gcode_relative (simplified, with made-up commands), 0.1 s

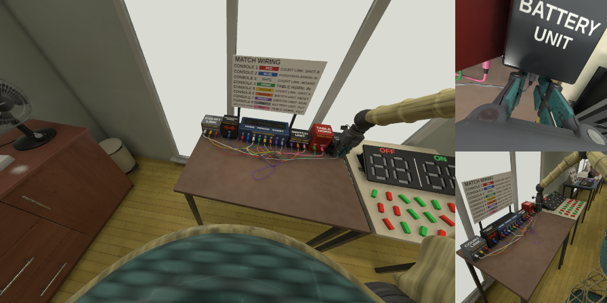R 739 -592 53, -1 1 -100, -17 -99 0, 21. Base. Camera 129 3 697, 67 4 -74, 6 -100 0

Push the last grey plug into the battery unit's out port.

G91 G1 X-1.0 Y-0.7 Z2.1
